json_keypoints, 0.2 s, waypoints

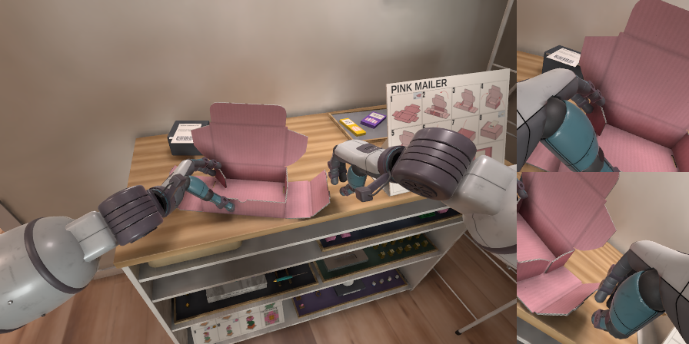R 670 -202 93, 26 -2 -97, 92 30 24, 13, tips 22 41 153, 30 74 154, 6 74 154. L 703 101 55, 36 -70 -62, -92 -39 -9, 119, tips 22 15 151, 35 -126 154, 6 -126 155. Base. Head 0 41. Camera 226 1 513, 76 0 -65, 0 -100 0
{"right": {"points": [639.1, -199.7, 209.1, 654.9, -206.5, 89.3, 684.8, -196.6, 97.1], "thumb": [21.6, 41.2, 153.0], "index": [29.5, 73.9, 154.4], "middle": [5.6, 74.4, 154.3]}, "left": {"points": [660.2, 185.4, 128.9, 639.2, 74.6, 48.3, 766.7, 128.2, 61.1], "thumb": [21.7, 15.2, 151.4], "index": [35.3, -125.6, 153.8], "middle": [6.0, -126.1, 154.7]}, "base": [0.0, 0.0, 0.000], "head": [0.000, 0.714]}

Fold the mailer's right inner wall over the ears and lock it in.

{"right": {"points": [641.9, -213.5, 167.3, 657.0, -215.8, 47.2, 686.4, -205.8, 55.0], "thumb": [21.7, 41.3, 153.1], "index": [29.7, 73.1, 154.5], "middle": [5.4, 73.9, 154.4]}, "left": {"points": [664.0, 184.0, 120.6, 646.3, 75.8, 41.3, 761.5, 124.3, 48.1], "thumb": [21.6, 12.2, 152.7], "index": [29.7, -120.2, 155.3], "middle": [6.0, -126.0, 154.8]}, "base": [0.1, 0.0, 0.000]}
